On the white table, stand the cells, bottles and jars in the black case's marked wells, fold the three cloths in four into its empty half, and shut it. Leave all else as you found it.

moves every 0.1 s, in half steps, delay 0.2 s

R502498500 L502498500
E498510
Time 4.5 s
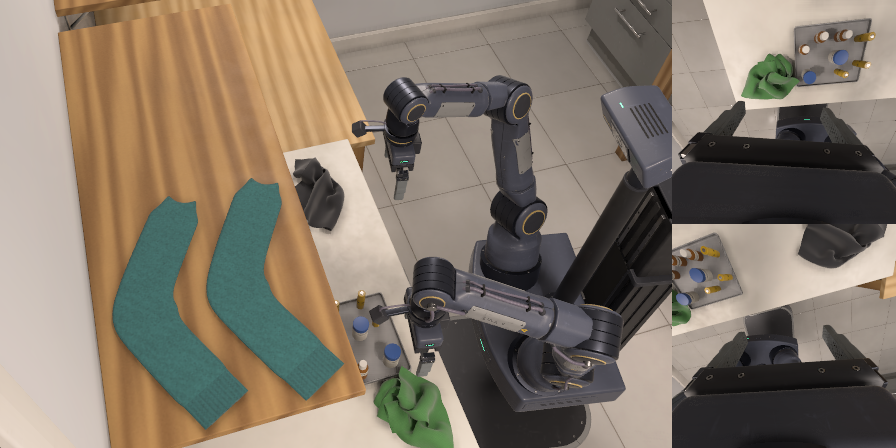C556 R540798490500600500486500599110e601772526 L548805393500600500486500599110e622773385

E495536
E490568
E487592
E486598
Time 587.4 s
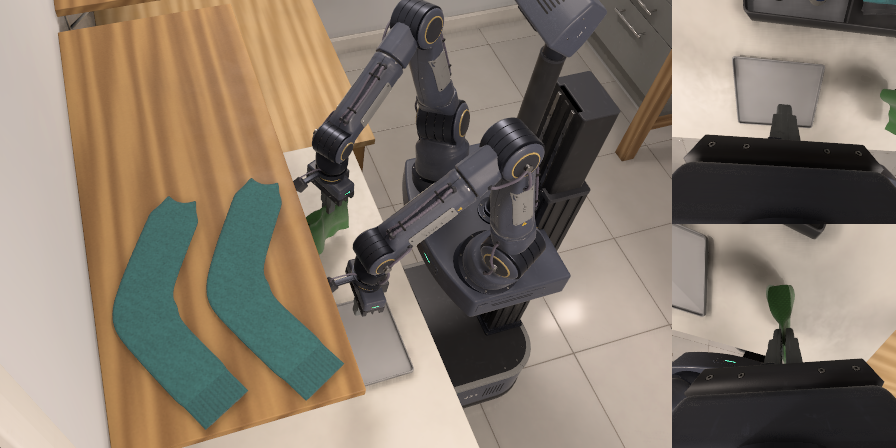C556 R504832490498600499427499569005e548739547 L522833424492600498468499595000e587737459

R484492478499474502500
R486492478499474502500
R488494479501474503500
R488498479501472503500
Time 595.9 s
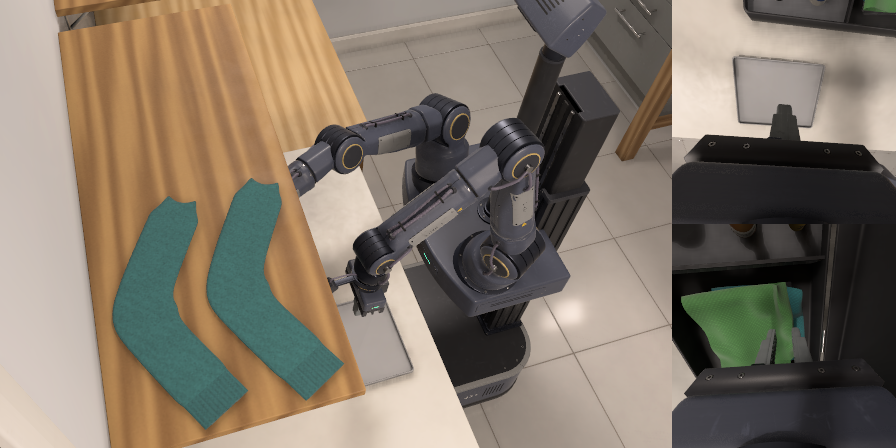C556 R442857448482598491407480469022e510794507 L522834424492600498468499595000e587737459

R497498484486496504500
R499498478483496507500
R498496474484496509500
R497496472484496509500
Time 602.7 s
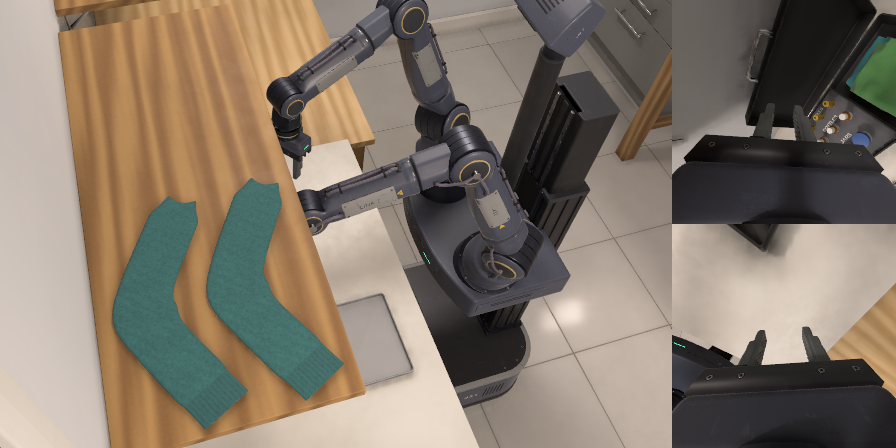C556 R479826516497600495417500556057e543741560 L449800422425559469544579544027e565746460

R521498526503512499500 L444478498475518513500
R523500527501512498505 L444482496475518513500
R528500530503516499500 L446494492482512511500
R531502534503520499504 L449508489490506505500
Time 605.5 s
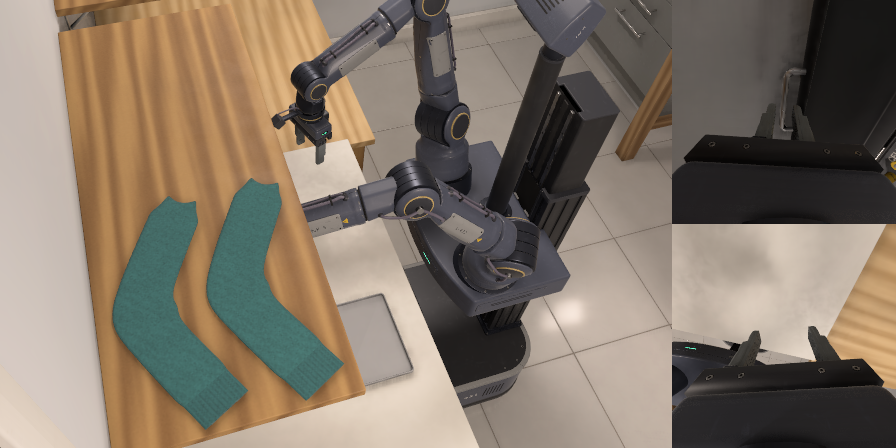C556 R492827530500600499437501578069e554739570 L419802417413540471538591513023e544763453

L492502497
L492502497
L492502497
L493502496
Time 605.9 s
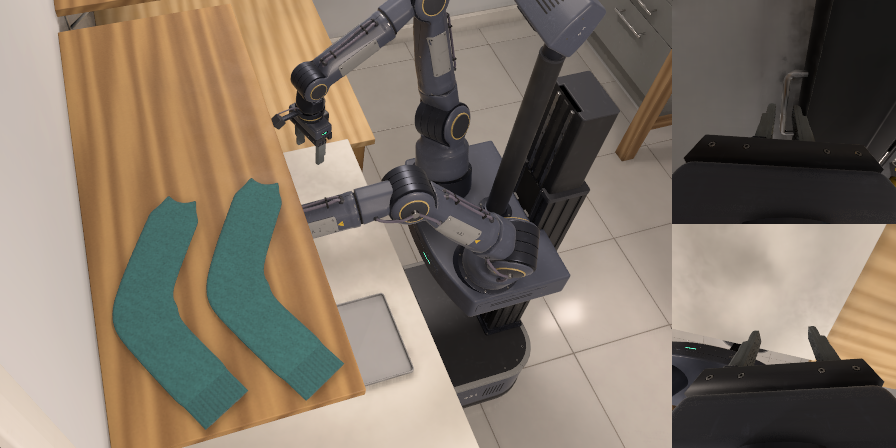C556 R492827530500600499437501578069e554739570 L416803416414541471538591513023e542766452

L493502496
L492504497
L492504497
L492502497
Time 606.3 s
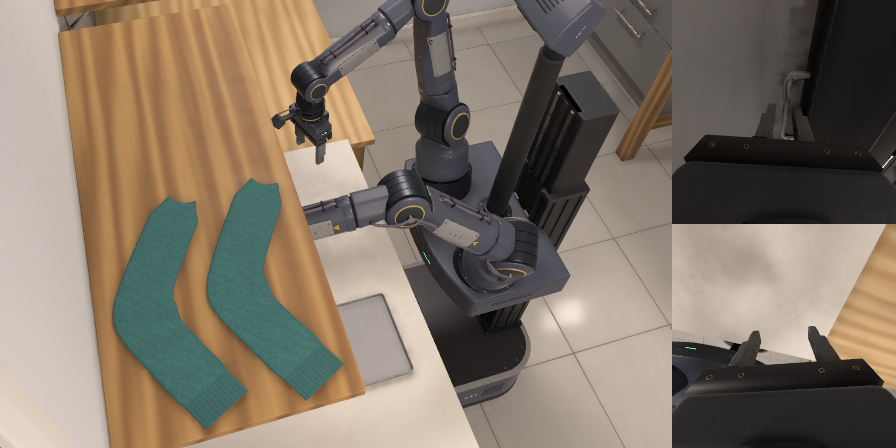C556 R492827530500600499437501578069e554739570 L414803416413541470538591513023e540768451

L493502496
L494502498
L496500499
hold
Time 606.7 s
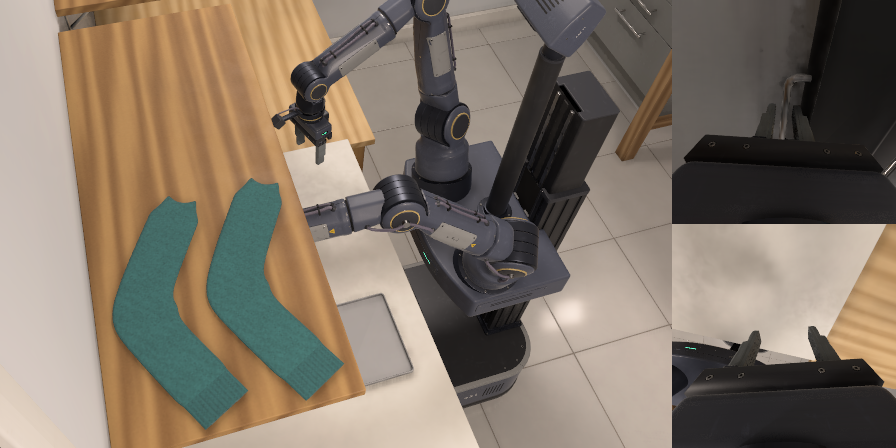C556 R492827530500600499437501578069e554739570 L412805415414541470538591514023e539771450

hold
L504498499500502500496
hold
L503498499500500500500
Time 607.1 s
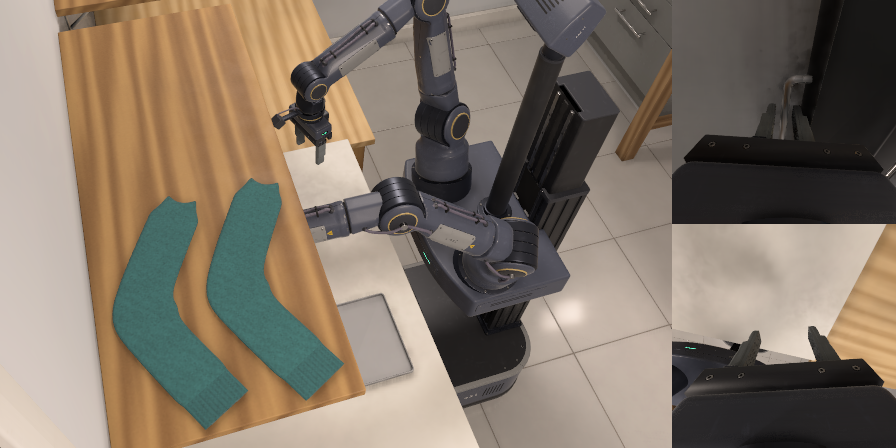C556 R492827530500600499437501578069e554739570 L411805415413541471538591513023e539771450

hold
L502498501500500500496
hold
L504498499500500500496
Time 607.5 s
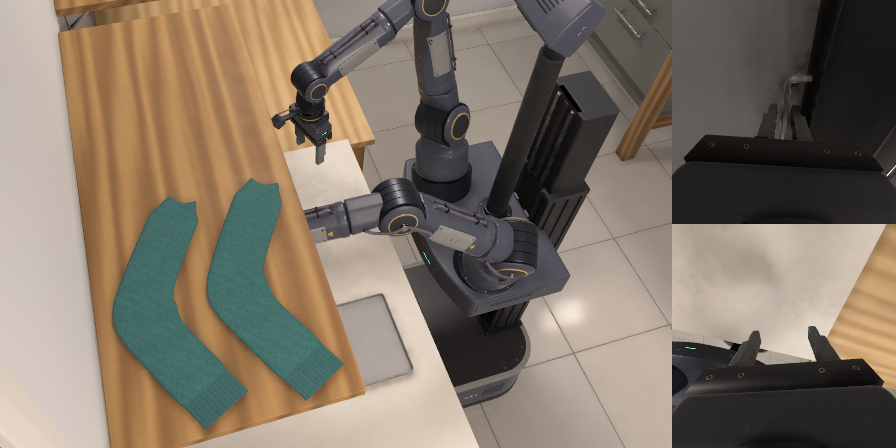C556 R492827530500600499437501578069e554739570 L411805415413541471538591513015e538771449

hold
L502496501500500500497
hold
L502496501
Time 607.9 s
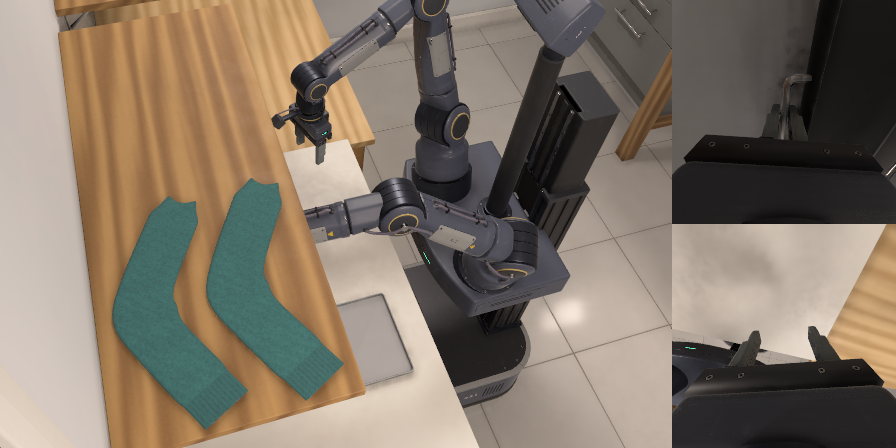C556 R492827530500600499437501578069e554739570 L412805415414541471539591513010e539771449

hold
L502496501501500503497
hold
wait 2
L506494502
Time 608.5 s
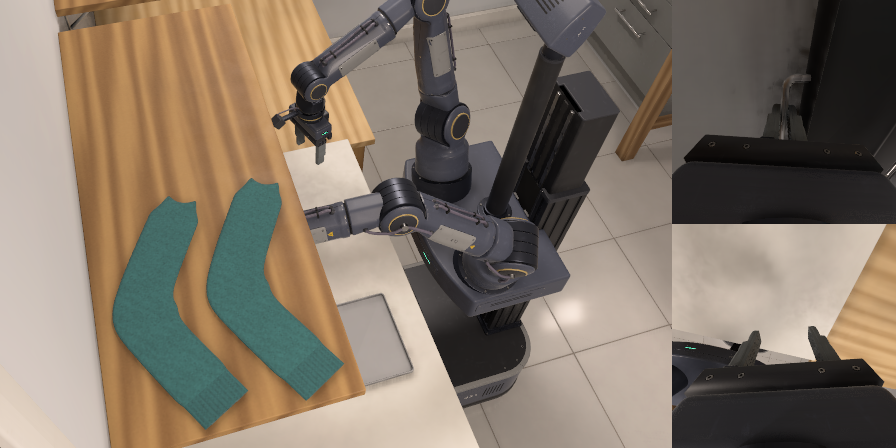C556 R492827530500600499437501578069e554739570 L412805415413541471539591513010e539771449

L509494503
L511492504
L513492504
L513492504
L513492504
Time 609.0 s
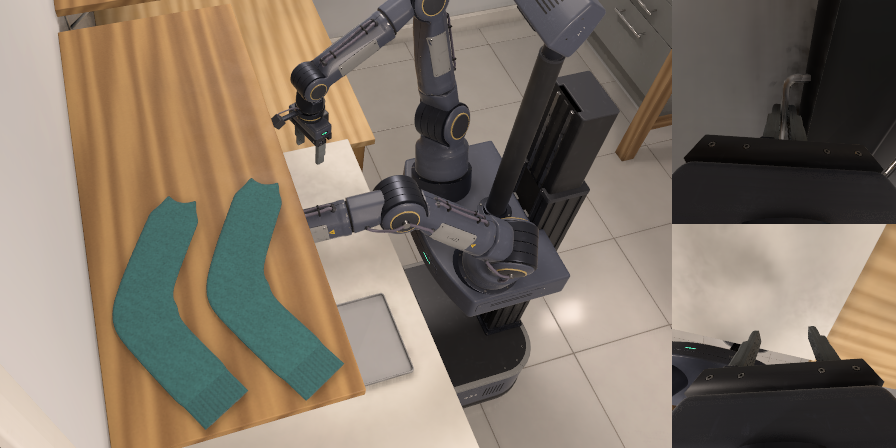C556 R492827530500600499437501578069e554739570 L413804415413541471539591513010e540769450

L513490504
L513490504
L513490504
L513490504
